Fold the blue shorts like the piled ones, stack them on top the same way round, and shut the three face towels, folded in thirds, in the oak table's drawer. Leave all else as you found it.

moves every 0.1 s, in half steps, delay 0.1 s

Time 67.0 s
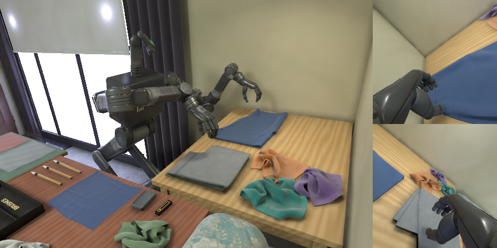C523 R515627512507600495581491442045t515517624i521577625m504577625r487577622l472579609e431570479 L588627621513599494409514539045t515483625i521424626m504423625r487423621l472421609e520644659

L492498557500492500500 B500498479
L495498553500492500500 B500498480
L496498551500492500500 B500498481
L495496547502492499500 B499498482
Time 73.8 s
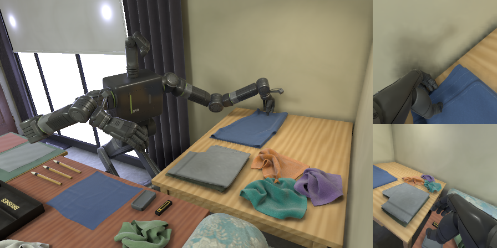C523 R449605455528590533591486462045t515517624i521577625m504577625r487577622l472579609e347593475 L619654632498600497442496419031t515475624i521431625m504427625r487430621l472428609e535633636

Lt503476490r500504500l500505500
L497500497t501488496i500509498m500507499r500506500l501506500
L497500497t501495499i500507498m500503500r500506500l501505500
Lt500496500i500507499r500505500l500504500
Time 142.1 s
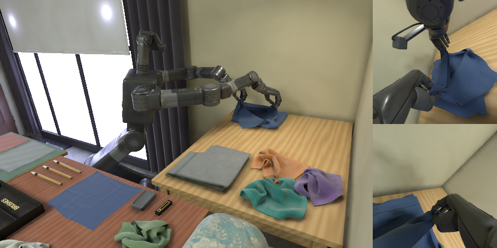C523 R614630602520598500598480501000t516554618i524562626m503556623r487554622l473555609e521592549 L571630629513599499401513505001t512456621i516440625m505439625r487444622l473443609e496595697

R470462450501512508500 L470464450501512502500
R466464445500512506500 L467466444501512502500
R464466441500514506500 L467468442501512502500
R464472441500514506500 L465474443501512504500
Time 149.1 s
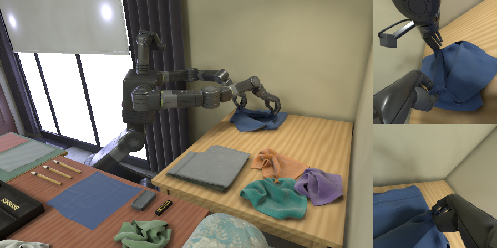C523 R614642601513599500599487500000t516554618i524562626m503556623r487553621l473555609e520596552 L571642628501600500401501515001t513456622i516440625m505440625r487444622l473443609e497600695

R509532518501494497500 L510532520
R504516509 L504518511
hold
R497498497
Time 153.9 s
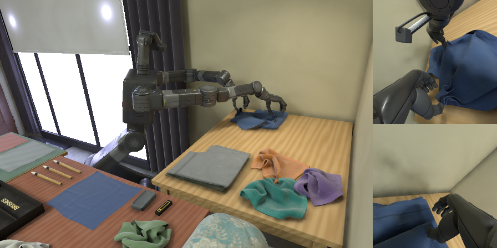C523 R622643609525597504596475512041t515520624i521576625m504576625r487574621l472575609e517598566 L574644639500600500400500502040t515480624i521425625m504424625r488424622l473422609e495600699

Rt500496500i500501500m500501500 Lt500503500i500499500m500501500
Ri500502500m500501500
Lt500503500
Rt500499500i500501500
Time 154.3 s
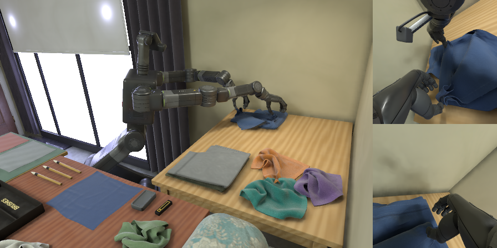C523 R622643609525597504596475512043t515518624i521575625m504576625r487577621l472579609e517598567 L574644639500600500400500502040t515481624i521426625m504425625r488424622l473422609e495600699

R491492499t500501500i500499500r500498500l500498500 L495494504t500497500i500505500m500503500r500504500l500504500
R487484494t500507500i500496500m500498500 L495488498498498501500t500496500m500505500r500505500l500505500
R479472485498498501500t500501500i500499500m501500500 L492480490t500496500r500505500l500505500
R470462477499496503500m500498500 L492472479t500500501m500499500l500503500
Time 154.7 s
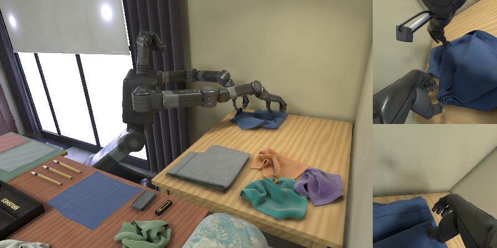C523 R621641609525597503596475513038t515521624i521573625m504576625r487575621l472577609e519598560 L573643638500600500400500501033t515478624i521430625m504429625r488429622l473426609e495600698

R464458469499494503500t500498500i500501500 L491466471t500490499i500506499m500502500
R463462465500494504500 L491468465500498500500t500498500i500501500m500501500
R461468461500496504500 L491470467t500493498i500504499m500503499
R459474462500496506500 L491474467t500503500i500497500m500501500
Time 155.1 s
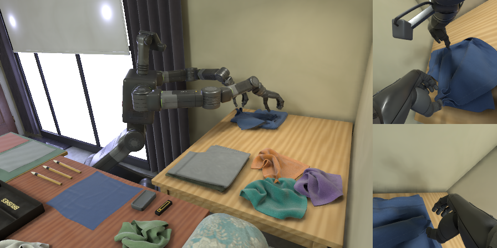C523 R614635603523597503596477516040t515519624i521574625m504574625r487575621l472577609e521594543 L572637633500600499400500500026t515473624i521433625m504430625r488430622l473428609e497598695

R458478463498496505500 L491478471499502498500
R458480463498496507500 L491480471e509486486
R459482462498496507500 L492480473
R459482460498496507500 L492480473501502497500
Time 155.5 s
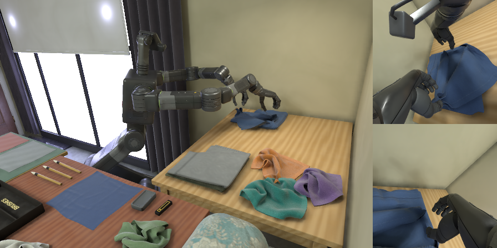C523 R607631596520598503596480518040t515519624i521574625m504574625r487575621l472577609e520593533 L571634628501600499400501501030t515475624i521431625m504431625r488430622l473428609e499596693

R458482458498496505500 L492482475
R455484457500496504500 L494482474
R457486457500496506500 L494482474499502498500
R455490455498496507500 L493484477
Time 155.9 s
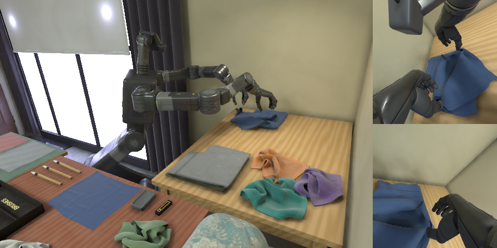C523 R599629588517599503596483521040t515519624i521574625m504574625r487575621l472577609e518591522 L570631623502600499400502502030t515475624i521430625m504431625r488430622l473428609e500594690

R455490457498496507500 L493488477
R455492455498496505500 L494490479499502498500
R457492455498496505500 L496492480
R461494461500496504500 L496494484
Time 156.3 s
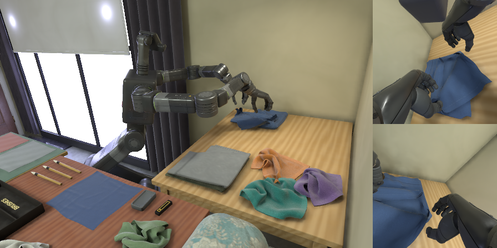C523 R590627578512599502596487524040t515519624i521574625m504574625r487575621l472577609e513590508 L569629618503600499400503504030t515475624i521430625m504431625r488430622l473428609e502593687

R470496473500498504500 L498496488
R484498487
hold
R498496501
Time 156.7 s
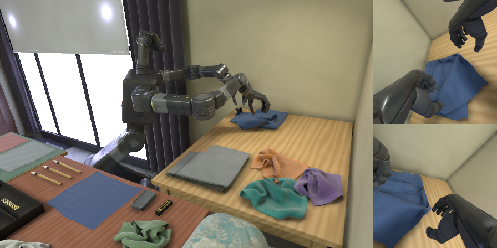C523 R586627575510599502596489525040t515519624i521574625m504574625r487575621l472577609e510590504 L569628616503600499400503504030t515475624i521430625m504431625r488430622l473428609e502593685

hold
hold
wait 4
B500500498
R497496499 B500500490
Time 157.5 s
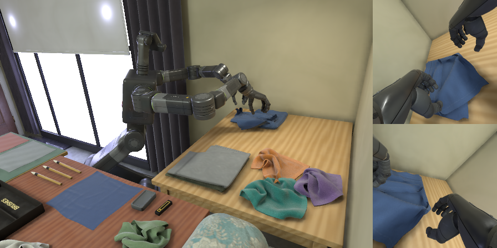C523 R586627574510599502596489525040t515519624i521575625m504574625r487575621l472577609e510590504 L569628616503600499400503504030t515475624i521430625m504431625r488430622l473428609e502593685

B499499475
B498499459
R497498499 B498499445
B498500435
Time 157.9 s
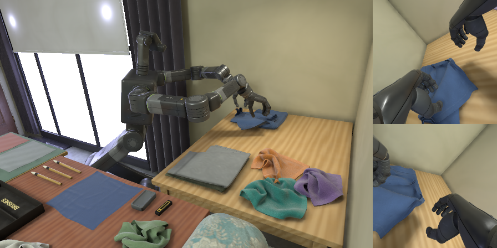C523 R583627560510599501598490517040t515519624i521575625m504574625r487575621l472577609e504590498 L570628603503600499401503512030t515475624i521430625m504431625r488430622l473428609e507593680

B498499428
B498499426
B498499426
B497499431
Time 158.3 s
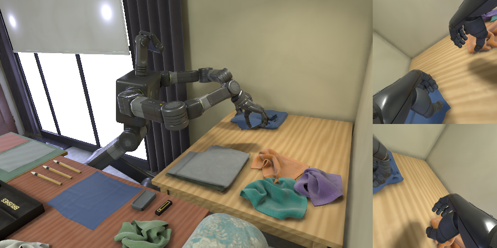C523 R571627526510599499599489496040t515519624i521575625m504574625r487575621l472577609e482590482 L567628571502600498405503532030t515475624i521430625m504431625r488430622l473428609e521593660

B498499438
B498499450
B499500464
B499500480
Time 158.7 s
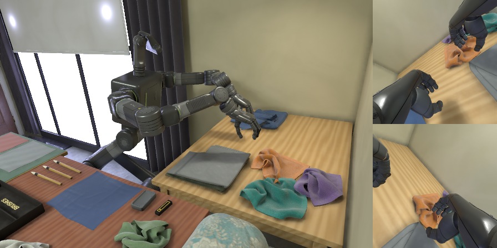C523 R556627501510599498597489480040t515519624i521574625m504574625r487575621l472577609e459590472 L559628546502600498412503547030t515475624i521430625m504431625r488430622l473428609e530593640

hold
hold
hold
hold
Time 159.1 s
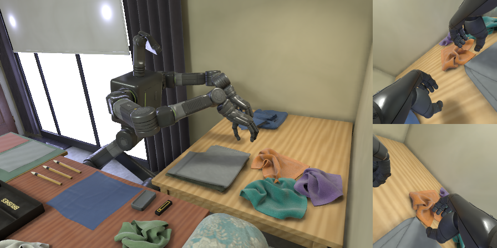C523 R554627499510599497597490478040t515519624i521575625m504574625r487575621l472577609e455590471 L558628544502600498413503549030t515475624i521430625m504431625r488430622l473428609e531593636

hold
Le499516498
Le498544488
R499498503 Le495570481
Le490578474
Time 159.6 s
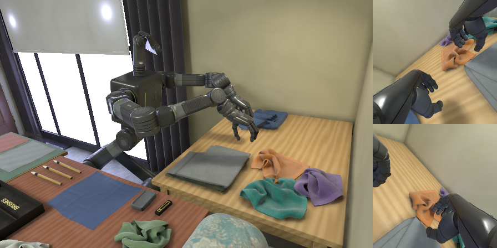C523 R554627499510599497597489478040t515519624i521574625m504574625r487575621l472577609e454590471 L558628544502600498413503549030t515475624i521430625m504431625r488430622l473428609e530600634

Le485576472
Le481572467
Le477572462
Le473570459
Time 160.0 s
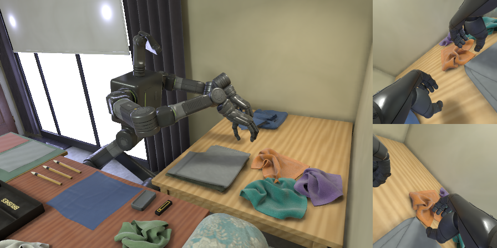C523 R554627499510599497597489478040t515519624i521575625m504574625r487575621l472577609e454590471 L558628544502600498413503549030t515475624i521430625m504431625r488430622l473428609e528610630

Le467564455
Le464560452
L499498503e470544460
Le482524477
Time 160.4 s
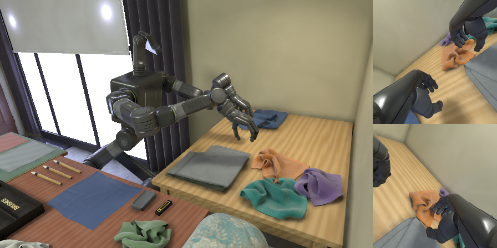C523 R554627499510599497597489478040t515519624i521575625m504574625r487575621l472577609e454590471 L558628544502600497413503549030t515475624i521430625m504431625r488430622l473428609e522623622

hold
hold
hold
L511496522t500502500i500499500m500498500r500499500l500499500e511492524
L525496542500502500500t500504500i500496500m500496500r500496500l500496500e522484551
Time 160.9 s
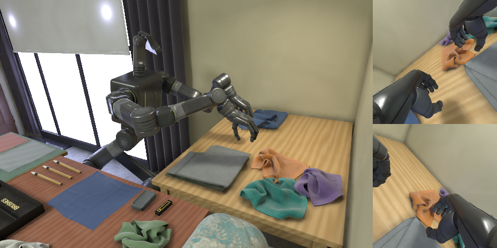C523 R554627499510599497597489478040t515519624i521575625m504574625r487575621l472577609e455590471 L558629544502600498413503549030t515476624i521430625m504431625r488430622l473428609e520626620

L542498569500504500500m500496500e530476583
L552502583500508500500t500503500m500497500r500497500l500497500e523482587
L556502590500508500500t500504500i500497500m500496500r500496500l500497500
L554504589500508500500l500497500
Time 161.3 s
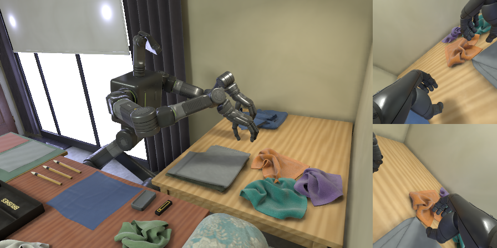C523 R554627499510599497597489478040t515519624i521575625m504574625r487575621l472577609e455590471 L565629554502600498414503551038t515479624i521427625m504427625r488426622l473424609e525623632

L552504585500506500500t500505500i500495500m500495500r500495500l500495500
L552506583500506500500i500497500m500498500r500498500l500497500
L553508580501508502500t500505500i500495500m500495500r500495500l500495500
L550510579500508500500t500503500i500498500m500498500r500498500l500498500
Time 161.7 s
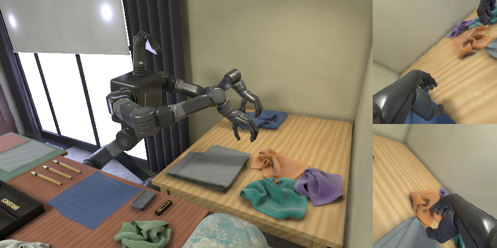C523 R554627499510599497597489478040t515519624i521574625m504574625r487575621l472577609e454590471 L576630570502600498417503555047t515484624i521422625m504422625r488421622l473419609e525623645

L549510575502508499500t500506500i500494500m500494500r500494500l500496500
L548512574502506499500t500502500i500498500m500498500r500498500l500498500
L547512570500506500500t500506500i500494500m500494500r500494500l500495500
L547516570500508500500t500502500i500498500m500498500r500499500l500498500
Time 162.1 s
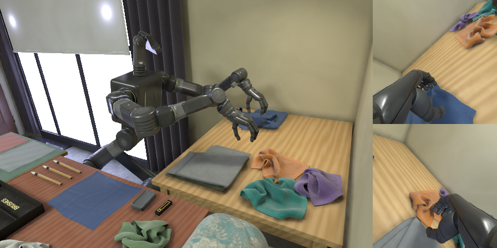C523 R554627499510599497597489478040t515519624i521574625m504574625r487575621l472577609e454590471 L587633587501600499420502560057t515489624i521417625m504417625r487416622l473414609e524623656

L547526570500512500500t500504500i500496500m500496500r500496500l500498500
L548536569500518500500l500498500
L541554561499520498500
L531564546499520498500
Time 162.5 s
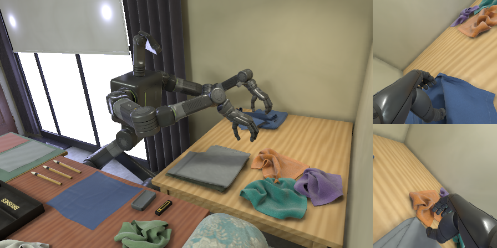C523 R554627499510599497597489478040t515519624i521575625m504574625r487575621l472577609e454590471 L597639600501600498426502567065t515493624i521413625m504413625r487412622l472411609e523623661

L518566530
L508554514
L500532504
L498512501
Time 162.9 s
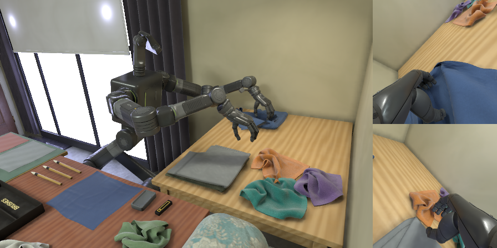C523 R554627499510599497597490478040t515519624i521575625m504574625r487575621l472577609e454590471 L600651605501600498431502572066t515494624i521413625m504413625r487412622l473412610e521627663

hold
hold
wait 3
L497496497
hold
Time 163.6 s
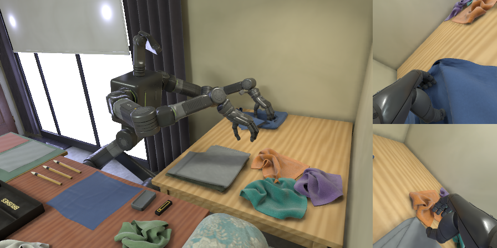C523 R554627499510599497597490478040t515519624i521575625m504574625r487575621l472577609e454590471 L600652605501600498431502572066t515494624i521413625m504413625r487412622l473412610e521627663

hold
hold
L503498507500496500500
L507498517500490500500
L513496527500482500500
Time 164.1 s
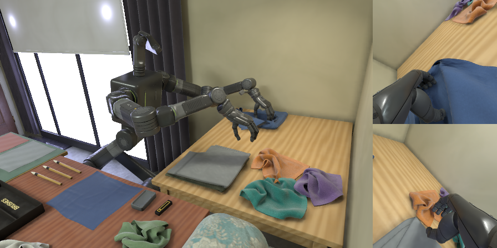C523 R554627499510599497597490478040t515519624i521574625m504574625r487575621l472577609e454590471 L601652606501600498429502570066t515494624i521413625m504413625r487412622l473412610e521627663

L517496532500478500500
L518496536500476500500
L518496536500474500500
L519496538500474500500
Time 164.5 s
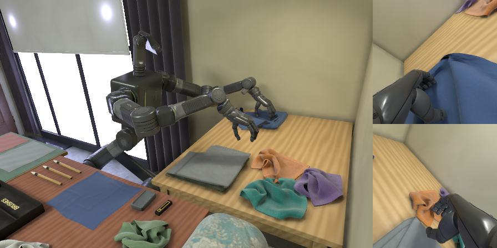C523 R554627499510599497597489478040t515519624i521574625m504574625r487575621l472577609e454590471 L605651612501600498419502559066t515494624i521413625m504413625r488412622l473412610e521626665

L519496538499474498500
L520496540501476497500
L520496541501476497500
L521496543499476498500
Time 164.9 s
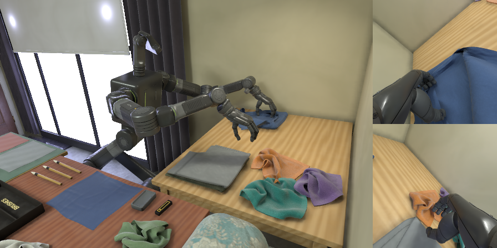C523 R554627499510599497597489478040t515519624i521575625m504574625r487575621l472577609e454590471 L608651619502600499411503546066t515494624i521413625m504412625r488412622l473412610e520626666

L520496541499476496500e501492513
L517496538499476496500
L512492532499476498500
L508486521499480498500
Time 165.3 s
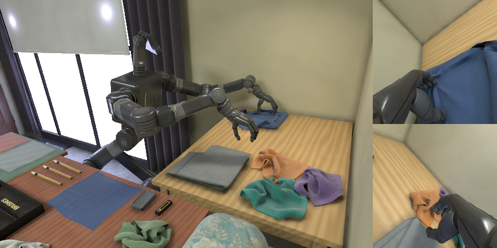C523 R554627499510599497597490478040t515519624i521574625m504574625r487575621l472577609e455590471 L613651627504600498405505531066t515494624i521413625m504412625r488412622l473412610e520625669

L502480512500484496500
L498468507500488494500
L496458506500490496500
L497456503499494496500
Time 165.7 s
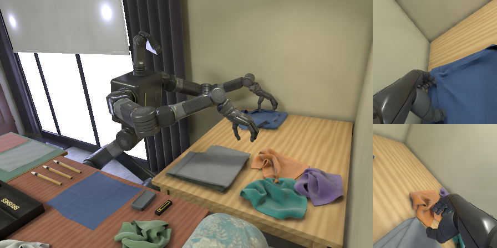C523 R554627499510599497597490478040t515519624i521575625m504574625r487575621l472577609e455590471 L614647629507600498403507521066t515494624i521413625m504412625r488412622l473412610e520624670

L497462499499496498500
L497478499499498498500
hold
hold
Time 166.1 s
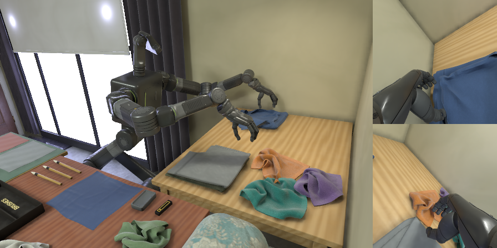C523 R554627499510599497597489478040t515519624i521575625m504574625r487575621l472577609e454590471 L614641629509600498402509518066t515494624i521413625m504412625r488412622l473412610e521622670

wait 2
L480484499t500498500i500502500m500502500r500502500l499500500
L462468496501500502500t500492500i500504500r500506500l500504500
L438452490t500496500i500503500m500502500r500501500l500499499
L424450487t500494500i500506500m500505500r500505500l500500499
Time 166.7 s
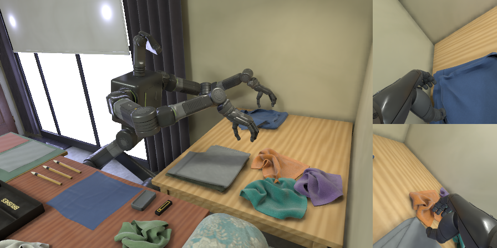C523 R555627499510599497597490478040t515519624i521575625m504574625r487575621l472577609e455590471 L611639629508600498402509518062t515491624i521414625m504414625r488414622l473415610e520623672

L413456480501500504500i500505500m500505500r500505500l499497498
L412466478t500496500i500505500m500505500l499500499
L409476471500500506500i500503500m500505500r500504500l499503498
L409482469500500506500t501492500i500504500m500502500
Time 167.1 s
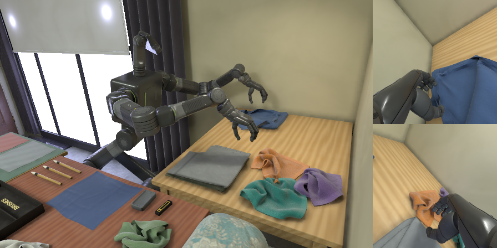C523 R554627499510599497597489478040t515519624i521575625m504574625r487575621l472577609e455590471 L594630625507600499402507518050t515485624i521421625m504420625r488420622l474419611e517624678

L419488469500500506500t500499500i500502500m500502500l499495498
L437492475t500494500i500504500m500502500l499496499
L464496484t500502500i500499500l500502500
L484498493i500499500m500501500
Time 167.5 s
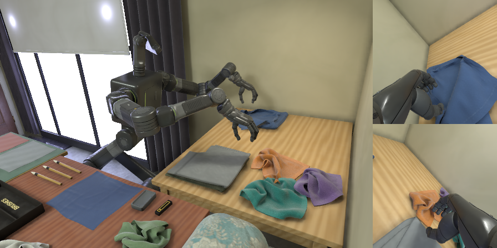C523 R554627499510599497597490478040t515519624i521575625m504574625r487575621l472577609e455590471 L580629621505600499402505518043t515481624i521424625m504422625r488422622l472416609e516625679

hold
hold
hold
L493502481i500501500r500501500
L487512462500498500500t500499500i500502500m500502500r500502500l500502500
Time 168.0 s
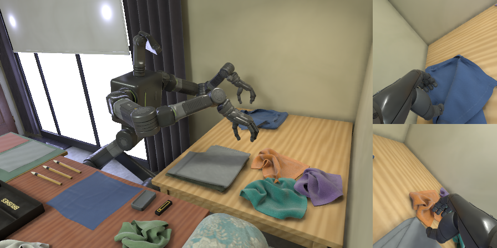C523 R554627499510599497597490478040t515519624i521574625m504574625r487575621l472577609e455590471 L579629620504600499402504518045t515483624i521423625m504423625r488422622l473421609e516626678

L480522437500496500500t500495500m500501500
L475528424501494502500t500499500m500502500r500503500l500501500
L471532415500494500500t500496500i500502500l500501500e514518443
L471532415500494500500t500489498i500506499m500504499r500502500l500502500e514516441
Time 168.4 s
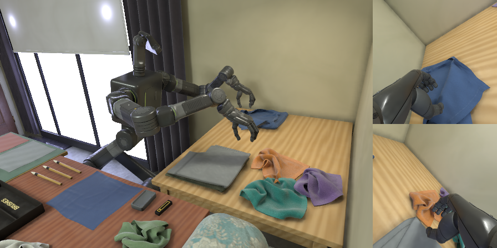C523 R554627499510599497597490478040t515519624i521575625m504574625r487575621l472577609e455590471 L576633610503600499401503516040t515480624i521425625m504425625r488424622l473422609e517628672

L473532414500494500500t500499500i500501500m500501500
L474532416500494500500t500494499i500504500m500503500r500501500l500502500
L477526430500494500500t500505501i500499501m500500501
L482520447
